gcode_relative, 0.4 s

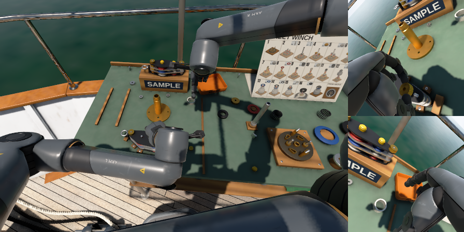R 581 -186 164, 0 0 -100, 91 -42 0, 71, tips 17 -13 122, 29 105 124, 6 44 75, -13 40 67. L 389 -12 91, 1 3 -100, -94 -33 -2, 9, tips 17 -28 107, 25 -62 109, 6 -45 64, -14 -42 57. Base. Head -10 54. Camera 123 -12 610, 58 -10 -81, -17 -99 0

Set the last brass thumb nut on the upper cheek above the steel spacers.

T2 G91 G1 X-0.7 Y-0.6 Z-2.6 A-0.1 B0.1 C0.0 S0.0
T2 M100 (thumb) 0.9 -3.8 -0.6
T2 M100 (index) 0.5 2.6 -1.3
